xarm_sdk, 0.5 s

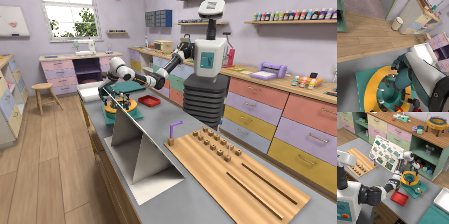R 571 -490 121, -1 9 -100, 6 -99 -9, 29, tips 15 17 124, 17 79 126, 6 43 74, -10 40 66, -21 39 59. Base. Camera 1279 151 504, -83 -31 -46, -35 94 1
arm.set_servo_cartesian([571.3, -490.0, 120.8, -174.9, 0.0, 3.4])
arm.set_gripper_position(259)
arm.move_thumb(14.8, 16.8, 124.3)
arm.move_index(16.9, 78.7, 125.6)
arm.move_middle(6.4, 43.4, 74.0)
arm.move_ring(-9.7, 40.2, 65.6)
arm.move_little(-21.5, 39.4, 59.2)
base.move(0.0, 0.0, 0.0)

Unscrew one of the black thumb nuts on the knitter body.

arm.set_servo_cartesian([542.6, -492.5, 120.6, -175.0, -0.1, -5.4])
arm.set_gripper_position(240)
arm.move_thumb(14.8, 16.9, 124.3)
arm.move_index(14.7, 75.2, 125.5)
arm.move_middle(6.4, 43.4, 74.1)
arm.move_ring(-9.7, 40.1, 65.3)
arm.move_little(-21.3, 39.3, 58.6)
base.move(-0.2, 0.3, 0.0)
